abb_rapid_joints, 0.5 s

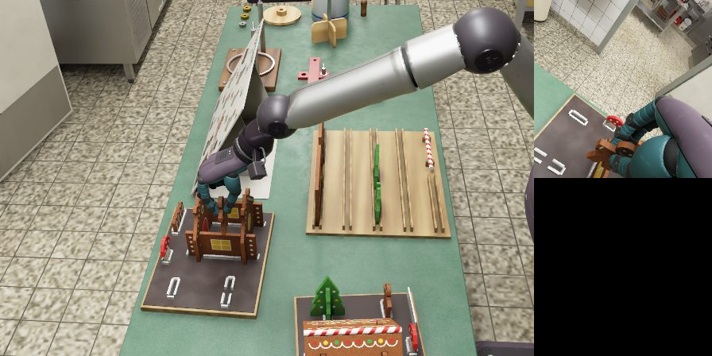R joints -12 46 -12 69 9 27 0, 747 62 209, 2 -1 -100, 100 0 2, 3, tips 15 37 124, 23 55 125, 7 56 125, -10 43 56, -22 42 51. Torso joints 751. Base. Camera 521 968 1058, 11 -76 -64, -99 -10 -6
MoveAbsJ [-11.8,46.2,-12.1,69.2,9.4,27.1,-0.5], vmax, fine, tool0;
g_MoveTo 3.4;
Set_thumb [15.2,37.1,124.4];
Set_index [23.4,55.3,125.2];
Set_middle [6.6,55.8,125.5];
Set_ring [-10.3,42.9,56.1];
Set_little [-22.0,41.9,51.1];
Set_torso [751.5];
Set_base [0.0,0.0,0.0];

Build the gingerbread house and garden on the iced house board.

MoveAbsJ [-12.7,69.6,-15.1,35.0,9.0,35.9,8.2], vmax, fine, tool0;
g_MoveTo 0.0;
Set_thumb [16.4,48.4,121.0];
Set_index [22.5,49.3,123.1];
Set_middle [6.2,50.2,123.0];
Set_ring [-10.7,42.4,56.0];
Set_little [-21.4,41.4,51.4];
Set_base [-0.1,-0.1,0.0];
